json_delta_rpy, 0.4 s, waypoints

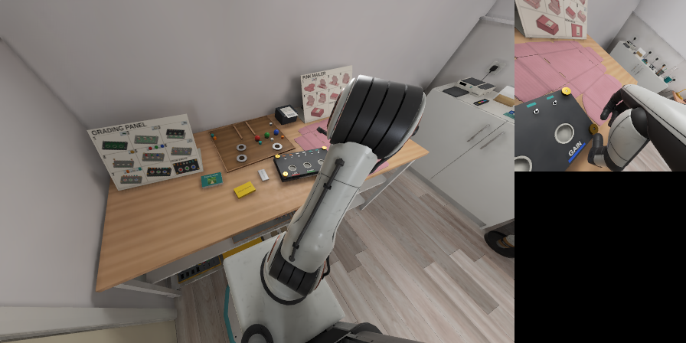R 391 -494 66, -1 1 -100, 21 -98 -1, 20, tips 24 38 154, 24 96 157, 9 62 105, -14 57 94, -31 55 84. Base. Camera 10 125 732, 58 -25 -78, -40 -92 0

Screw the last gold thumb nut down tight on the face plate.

{"arm": {"position": {"x": 2.3, "y": 0.7, "z": -29.3}, "rotation": {"roll": -0.2, "pitch": -0.4, "yaw": -0.5}, "grip": 0.14, "thumb": {"thumb_x": -0.4, "thumb_y": 0.6, "thumb_z": 0.4}, "index": {"index_x": -0.1, "index_y": 0.0, "index_z": 0.0}, "middle": {"middle_x": 0.0, "middle_y": -0.1, "middle_z": -0.6}, "ring": {"ring_x": -0.1, "ring_y": 0.1, "ring_z": -0.6}, "little": {"little_x": 0.7, "little_y": 0.1, "little_z": -0.4}}, "base": {"forward": 0.1, "left": 0.1, "turn_left": 0.0}}
